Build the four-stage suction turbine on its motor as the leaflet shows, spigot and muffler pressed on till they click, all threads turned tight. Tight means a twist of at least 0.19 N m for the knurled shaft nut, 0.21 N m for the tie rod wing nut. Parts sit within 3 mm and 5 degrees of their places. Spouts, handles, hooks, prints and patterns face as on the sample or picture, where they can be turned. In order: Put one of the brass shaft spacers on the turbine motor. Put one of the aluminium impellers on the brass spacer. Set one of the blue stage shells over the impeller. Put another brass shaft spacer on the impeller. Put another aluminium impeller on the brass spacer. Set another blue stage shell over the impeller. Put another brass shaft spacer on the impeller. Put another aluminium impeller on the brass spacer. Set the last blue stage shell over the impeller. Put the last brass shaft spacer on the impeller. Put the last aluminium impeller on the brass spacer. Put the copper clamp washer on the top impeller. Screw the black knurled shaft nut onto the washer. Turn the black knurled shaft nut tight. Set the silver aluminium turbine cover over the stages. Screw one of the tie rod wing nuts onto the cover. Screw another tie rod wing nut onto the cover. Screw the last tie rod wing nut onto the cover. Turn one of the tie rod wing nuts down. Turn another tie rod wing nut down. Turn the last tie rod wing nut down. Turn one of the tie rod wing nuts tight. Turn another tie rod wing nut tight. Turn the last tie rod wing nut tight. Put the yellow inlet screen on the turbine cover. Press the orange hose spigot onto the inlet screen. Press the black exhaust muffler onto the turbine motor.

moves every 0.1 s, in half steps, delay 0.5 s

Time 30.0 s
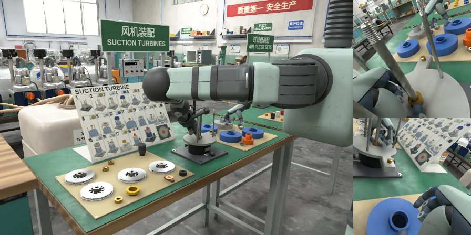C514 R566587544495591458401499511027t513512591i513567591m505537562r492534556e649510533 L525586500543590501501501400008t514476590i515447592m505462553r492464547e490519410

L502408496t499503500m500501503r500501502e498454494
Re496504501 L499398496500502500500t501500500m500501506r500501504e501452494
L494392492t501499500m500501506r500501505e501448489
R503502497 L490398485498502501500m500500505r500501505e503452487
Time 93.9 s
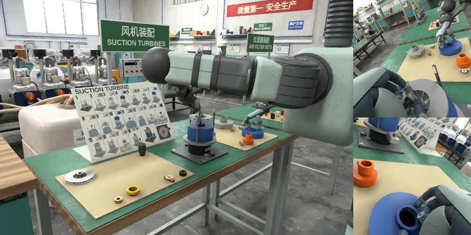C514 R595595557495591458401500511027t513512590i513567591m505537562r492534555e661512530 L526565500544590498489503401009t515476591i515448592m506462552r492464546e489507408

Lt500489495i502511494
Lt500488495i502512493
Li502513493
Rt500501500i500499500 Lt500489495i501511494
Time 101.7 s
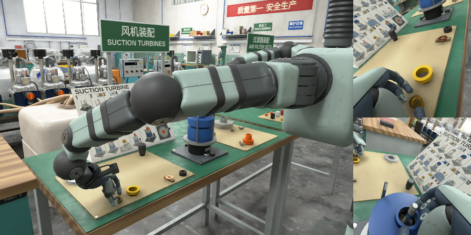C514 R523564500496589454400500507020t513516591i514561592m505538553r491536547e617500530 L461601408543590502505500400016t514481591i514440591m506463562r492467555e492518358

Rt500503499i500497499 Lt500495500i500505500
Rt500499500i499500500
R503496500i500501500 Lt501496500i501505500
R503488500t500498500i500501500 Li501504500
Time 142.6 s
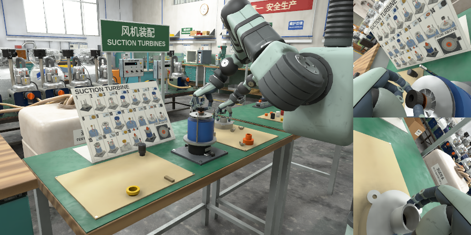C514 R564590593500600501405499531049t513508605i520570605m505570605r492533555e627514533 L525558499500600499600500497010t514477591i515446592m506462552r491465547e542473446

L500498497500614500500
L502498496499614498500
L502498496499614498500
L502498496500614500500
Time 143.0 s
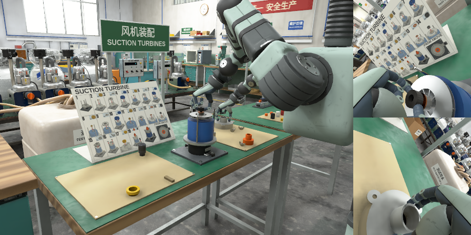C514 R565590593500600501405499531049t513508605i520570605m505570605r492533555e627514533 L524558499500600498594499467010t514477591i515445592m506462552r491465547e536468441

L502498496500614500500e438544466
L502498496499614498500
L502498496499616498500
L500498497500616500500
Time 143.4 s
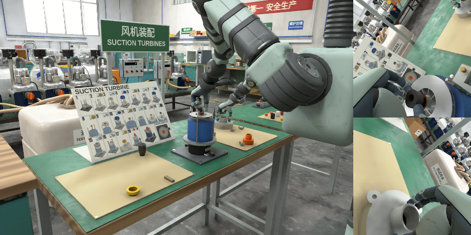C514 R564590593500600501405499531049t513508605i520570605m505570605r492533555e627514533 L524558499500600498542498409010t514477591i515445592m506462552r491465547e518465424

L500498497500614500500
L499498496499614498500
L499498496499614498500
L499500496500612500500
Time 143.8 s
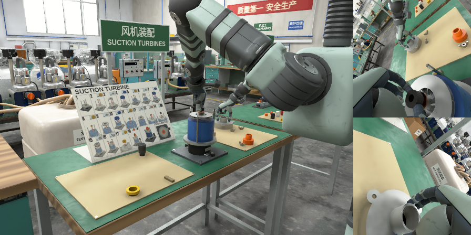C514 R565590593500600501405499531049t513508605i520570605m505570605r492533555e627514533 L524558499500600499464499407010t514477591i515445592m506462552r491465547e505473416

L499500496500612500500
L498498494498612501500
L498498494498612501500
L499500496500612500500
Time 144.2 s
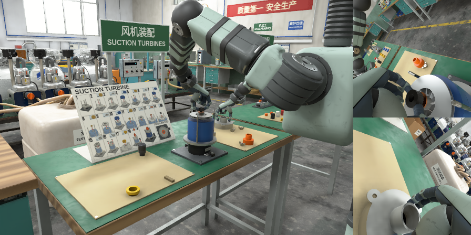C514 R565590593500600501405499531049t513508605i520570605m505570605r492533555e627514533 L525558500500600499407500463010t515477591i515445592m506462552r491465547e508479427

L499498496500610500500t503488495i503514493r500499500e562552547
L499498496501596502500
L496498495500574503500
L496498495498542501500
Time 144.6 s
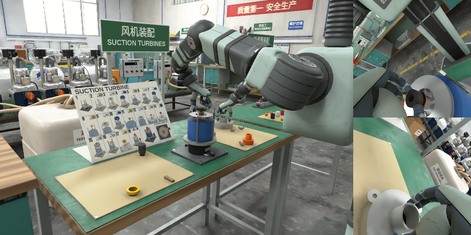C514 R565590593500600501405499531049t513508605i520570605m505570605r492533555e627514533 L525558500501600499409501541010t514476591i515445592m506462552r491465547e519489444

L495498497500514500500
hold
hold
L499500496500500500500
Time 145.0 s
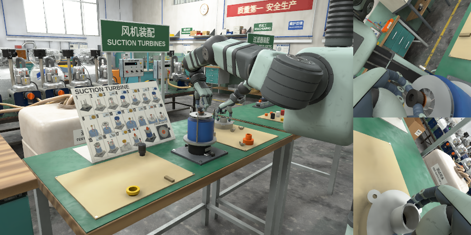C514 R565590593500600501405499531049t513508605i520570605m505570605r492533555e627514533 L525558500501600499463501593009t514476591i517445592m506462552r491464547e531498453

hold
hold
hold
L501498494500500500500
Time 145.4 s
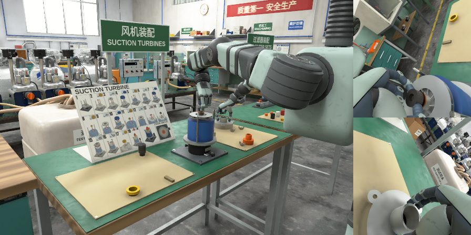C514 R565590593500600501405499531049t513508605i520570605m505570605r492533555e627514533 L525558500501600498482502598009t514475591i517445592m506462552r491464547e534499455

hold
Lt505489495i500514491
hold
L501498494500500500500
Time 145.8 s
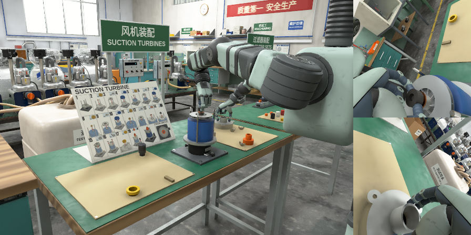C514 R565590593500600501405499531049t513508605i520570605m505570605r492533555e627514533 L526558500501600498483502599009t514476591i518445592m506462552r491464547e534499455

hold
hold
hold
hold
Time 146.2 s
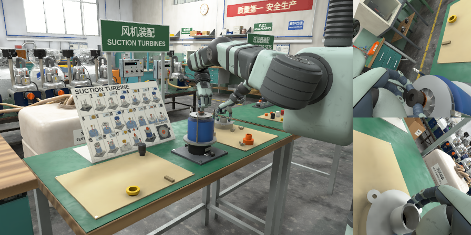C514 R565590593500600501405499531049t513508605i520570605m505570605r492533555e627514533 L526558500501600498484502599009t514476591i517445592m506462552r491464547e534499455

L497498497501496502500t502493498i500508496
L495500497503492503500t500499500i500501500
L495500497503492503500t500501500i500499500
L496500495500488500500t500502500
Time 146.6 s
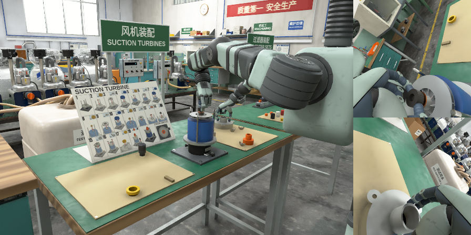C514 R565590593500600501405499531049t513508605i520570605m505570605r492533555e627514533 L526558499501600498485503599010t515476591i517445592m506462552r491464547e534499455

L499500496500462500500t500502500
L501500494502432499500t500502500i500500499
L501498494503408500500t500503500i500498500
L501498494503396500500t500502500
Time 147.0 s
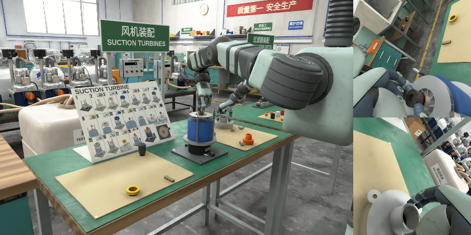C514 R565590593500600501405499531049t513508605i520570605m505570605r492533555e627514533 L525558500500600499482501598010t515476591i516444592m506462552r491464547e534498455

L501498494500392500500
L500498497500392500500
L500498497502392499500t499500500i499500500m500501504r500501503
L500498497503390500500m500502506r500502505
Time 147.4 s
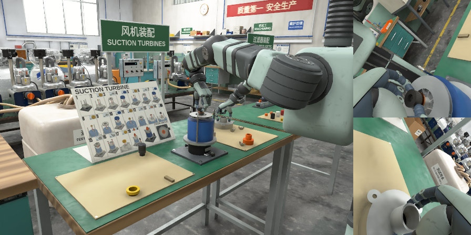C514 R564591593500600501405499531049t513508605i520570605m505570605r492533555e627514533 L525558500500600499450501587013t515478591i516443592m506462552r491464547e531497453

L499498496503390500500i498500500m500502506r500502506
L499496498501390502500m500500505r500501505e456468425
L499496498500392500500m500499504r500501504
L499498498500392500500m500499503
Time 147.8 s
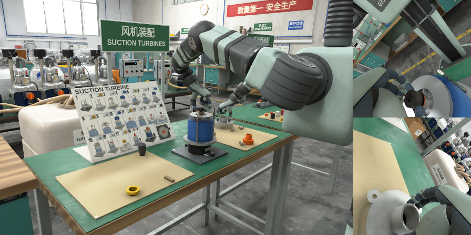C514 R565590593500600501405499531049t513508605i520570605m505570605r492533555e627514533 L525558500500600498404500527015t515480591i516441592m506462552r491464547e519488443

L499498498503390500500
L500498497501390502500m500500501
L500498497501390502500
L500498497501390502500
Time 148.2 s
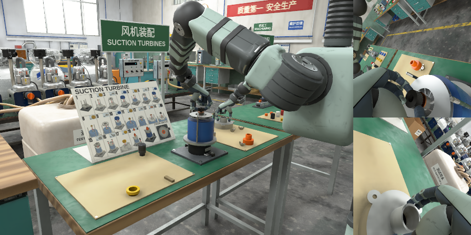C514 R565590593500600501405499531049t513508605i520570605m505570605r492533555e627514533 L525558500500600498413499450014t514480591i514441592m506464559r491466553e509478427

L502498499501390502500
L502500499501390502500
L500500497501390502500e584490579
L500498497503388500500
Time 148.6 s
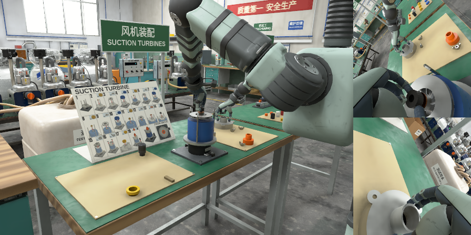C514 R565590593500600501405499531049t513508605i520570605m505570605r492533555e627514533 L524558499500600498473498404015t514480591i514441592m506463562r491467555e506472417

L501500494503388500500
L501500494501390502500
L502500496500406500500
L502500496500426500500
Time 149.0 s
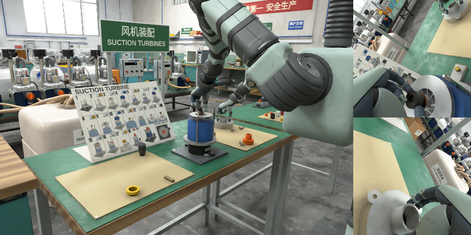C514 R565590593500600501405499531049t513508605i520570605m505570605r492533555e627514533 L524558499500600498549498413015t514480591i514441592m506464562r491467555e518465424

L501500494500458500500
L501500494500484500500
hold
hold
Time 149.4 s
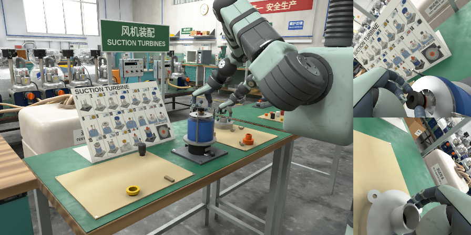C514 R565590593500600501405499531049t513508605i520570605m505570605r492533555e627514533 L524558499500600499596500472015t514480591i514441592m506464562r491467555e535468440

L500498497500504500500t500498500i500503500
L499498498500508500500t500495500i500506500
L499498498500520500500
L497500497500536500500t500500499i500501499
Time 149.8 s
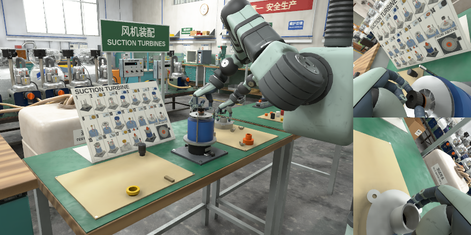C514 R565590593500600501405499531049t513508605i520570605m505570605r492533555e627514533 L525558499500600499600500498015t514480591i514441592m506464562r491467555e542473446

L497500497500568500500t500496498i501505497m500500499r500500499
L497500497500596500500t501491496i502510495m500500497r500500498e444458440
L499498496500610500500t501487495i503512494
L499498496502614499500i502511495m500500497r500500497
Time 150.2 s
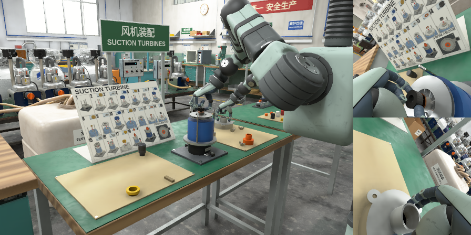C514 R565590593500600501405499531049t513508605i520570605m505570605r492533555e627514533 L524558499500600499600500494012t514478591i514444592m506464562r491467555e542472446

L499498498500616497500t500487495i502512494m500500497
L500498500499616498500r500500498
L502498499500616500500i502513494m500500497r500500498
L502498499502616499500r500500498
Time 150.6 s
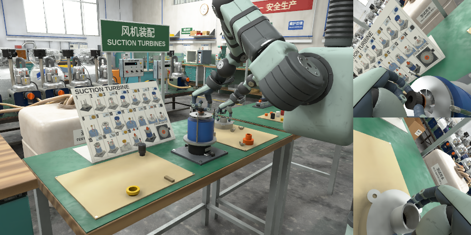C514 R565590593500600501405499531049t513508605i520570605m505570605r492533555e627514533 L524558499500600498583499444010t515477590i515445591m506463560r491467554e534466438

L502498499502616499500
L502498499500616500500m500500498r500499498
L502498499500614500500
L502498499500614500500
